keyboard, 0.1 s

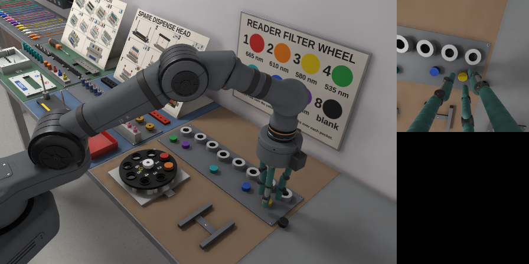R 203 669 649, 0 100 0, 100 0 9, 38. Base. Camera 705, 2 59 81, 100 -3 0

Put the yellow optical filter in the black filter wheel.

> f3
